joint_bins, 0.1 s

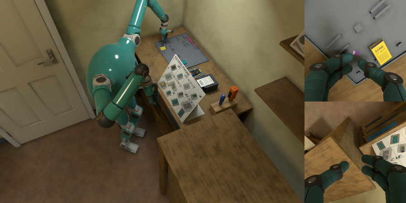R joints 102 79 -41 111 109 -113 -42, 391 -256 1236, 26 2 -97, -23 97 -4, 22, tips 0 -20 145, 12 19 146, -12 19 147. L joints 25 129 -82 104 -40 33 -130, 136 653 874, -1 1 -100, 3 -100 -1, 8, tips 0 13 146, 12 -12 147, -12 -12 146. Torso joints 475. Base. Camera 669 -943 2275, -23 53 -82, 93 35 -3

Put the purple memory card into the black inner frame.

128 128 128 128 128 128 128 45 128 128 128 128 128 128 128 128 128 128 127 128 128 128 127 128 15 128 128 128 128 128 128 128 128 128 128 128 128 128
